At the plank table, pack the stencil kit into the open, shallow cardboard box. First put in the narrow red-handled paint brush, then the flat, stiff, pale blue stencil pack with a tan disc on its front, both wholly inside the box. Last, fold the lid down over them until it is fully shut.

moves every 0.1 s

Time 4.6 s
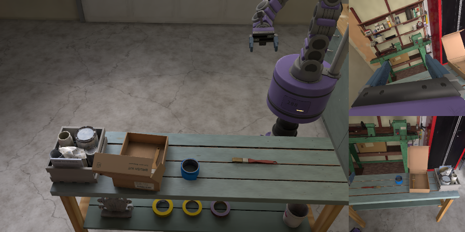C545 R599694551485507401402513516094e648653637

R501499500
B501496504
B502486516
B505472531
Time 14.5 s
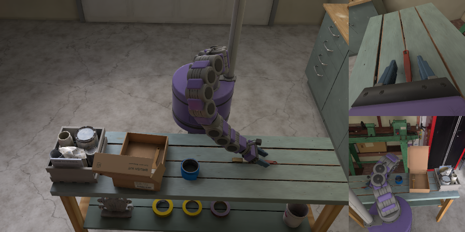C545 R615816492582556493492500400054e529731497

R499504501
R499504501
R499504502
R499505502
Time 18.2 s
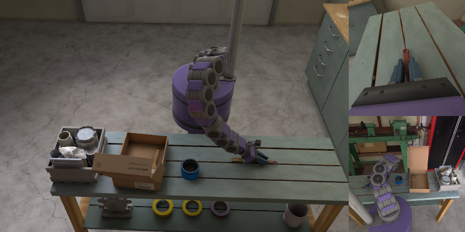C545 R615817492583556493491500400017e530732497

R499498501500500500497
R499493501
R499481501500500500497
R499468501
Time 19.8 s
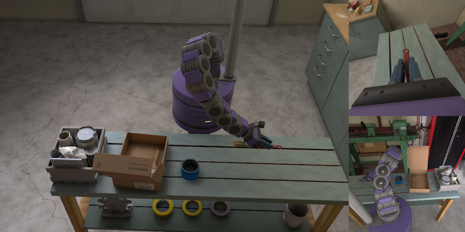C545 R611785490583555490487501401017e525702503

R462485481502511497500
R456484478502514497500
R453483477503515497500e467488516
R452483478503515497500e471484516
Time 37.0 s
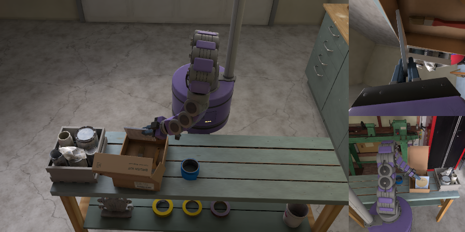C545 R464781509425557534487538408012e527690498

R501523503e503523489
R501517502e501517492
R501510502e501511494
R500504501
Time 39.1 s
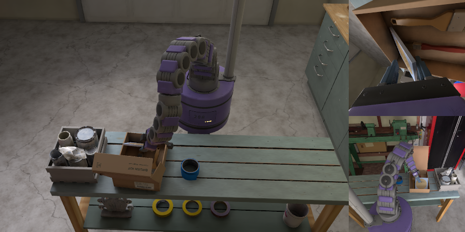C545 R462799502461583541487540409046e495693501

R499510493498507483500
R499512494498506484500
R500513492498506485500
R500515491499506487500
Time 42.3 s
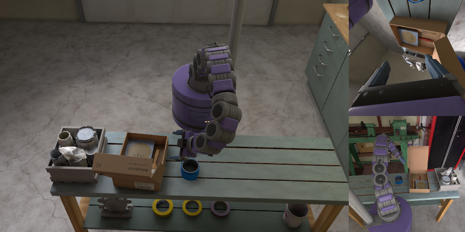C545 R500757466440562550485553417093e547685481

R515494469502489516500
R510497469501489516500
R506500471501488515500
R502505474501488515500
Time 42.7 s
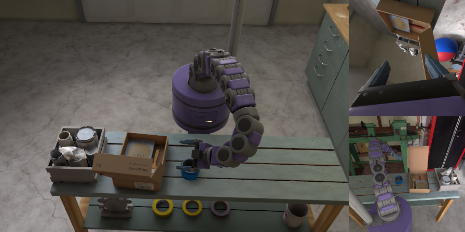C545 R506756453422546541486552416093e563698476

R498508475499487515500
R493511475498487514500
R486512479498488512500e500529496
R479514485499489510500e491526497
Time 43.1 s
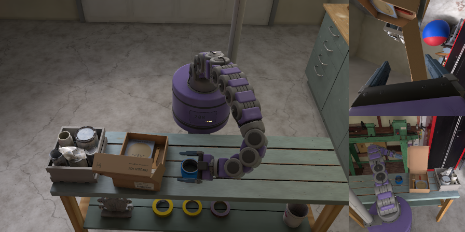C545 R505760442408529525491549413093e568711474

R474512494500493506500
R477507501500497502500
R487501502
R495500501
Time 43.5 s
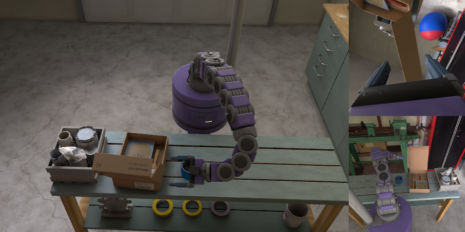C545 R496764439404522517495548412093e563714474

hold
hold
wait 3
R498498502
hold
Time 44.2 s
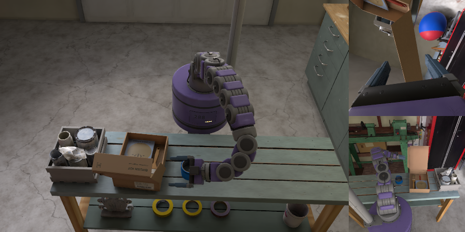C545 R496765439404522517495548412093e563714474

hold
hold
R487502503
R475505505
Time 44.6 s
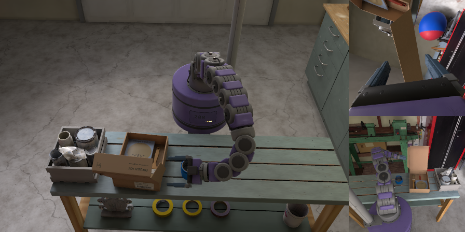C545 R494765439404522517495548412093e562714473

R468506506
R469505507499500501500
R474502511497501501500
R481498516494502502500
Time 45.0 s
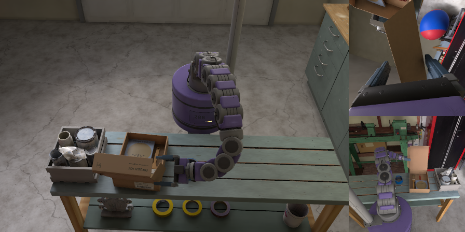C545 R480768443404521518493545411093e553714473

R491493523489504504500
R499490528485507505500
R503491527484508505500
R502494526484508505500
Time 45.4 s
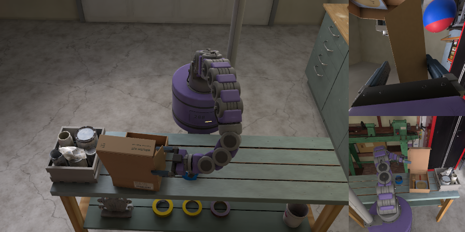C545 R480765454404518522483524405093e553709476

R501496525483508505500
R500498526483509504500
R501500526484509503500
R502501525484509502500
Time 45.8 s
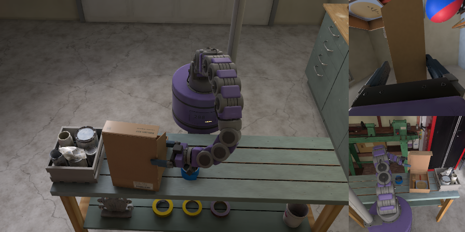C545 R480765464406518528472501404093e553706479

R503503523483508502500
R503504522483509502500
R503505521483509501500
R503506521483508500500
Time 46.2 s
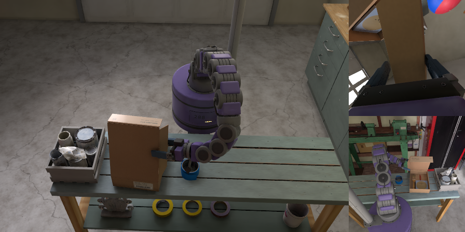C545 R482767474409524535459473413093e552703481

R503507520483507500500
R504510520482507500500e502493507
R504512522482506500500
R504512523482504501500
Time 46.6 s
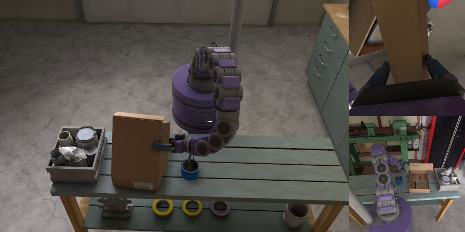C545 R484772483412533535453450427093e552699485

R505514522482503501500
R505517522482503500500
R503519521481503500500
R503522521481503500500
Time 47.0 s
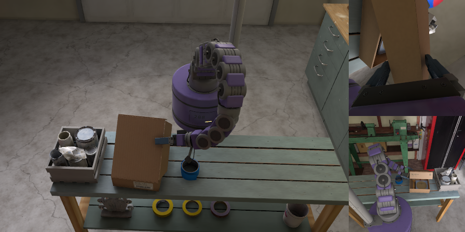C545 R486780493413540527451431446093e556699491

R503524519482502500500
R502525519482502500500
R501526516481502500500
R501528516481503499500
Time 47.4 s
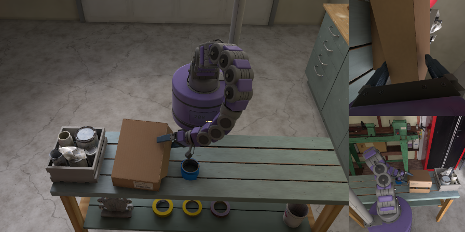C545 R486792500413545517451418469093e565708496

R501529512482502499500
R500527510482502499500
R500522508484501499500
R500517505487501499500e510521508
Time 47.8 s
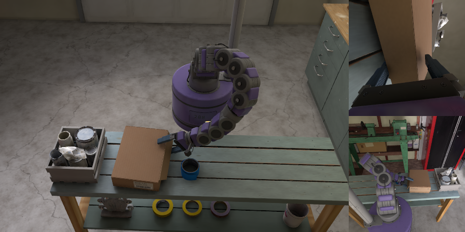C545 R487804504413548507451413491093e574722502

R499514504489501499500
R499512504491500499500e507515507
R502505507495500500500
R505501508498501500500
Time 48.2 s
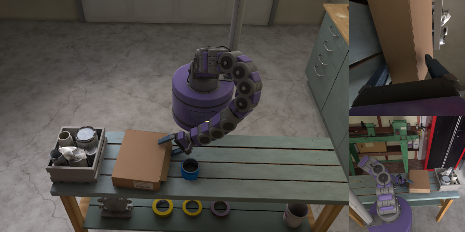C545 R487808506413549502451413501093e578729505

R506500509
R506500509500500499500
R506500508
R506499509
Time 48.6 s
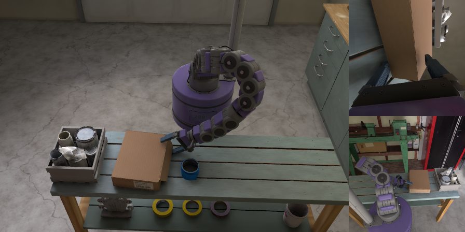C545 R490808509413550502450413502093e582730508

R506499510e507500503
R506499510e506499501
R506499510e505500501
R507499510e507499502
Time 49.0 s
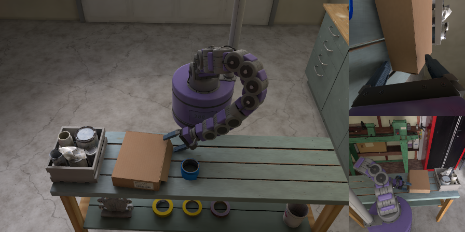C545 R494808513413550502450413502093e585730510

R510499507e508498500
R512498502
R508498500
hold
